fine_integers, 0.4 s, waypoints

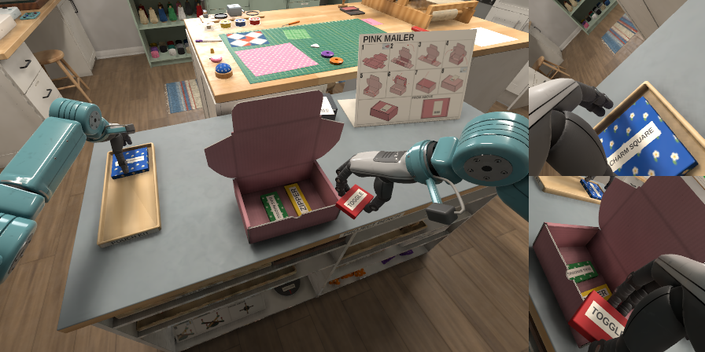R 441 -180 953, 4 4 -100, 71 71 5, 40, tips 16 16 125, 21 71 125, 4 71 126. L 675 410 847, -4 -1 -100, -94 -35 5, 96, tips 15 23 117, 21 -114 120, 4 -115 121. Base. Head 0 48. Camera 159 0 1330, 67 0 -74, 0 -100 0
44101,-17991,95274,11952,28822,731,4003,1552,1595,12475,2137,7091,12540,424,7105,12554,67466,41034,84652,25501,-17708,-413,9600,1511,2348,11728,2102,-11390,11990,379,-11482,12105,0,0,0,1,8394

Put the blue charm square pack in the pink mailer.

44130,-17985,95270,11951,28823,737,2509,1627,2753,12349,2113,6414,12417,429,6649,12439,67395,40880,83218,25409,-17649,-519,9600,1515,1953,11920,2099,-10897,12252,377,-11079,12283,1,-3,-2,4,8393
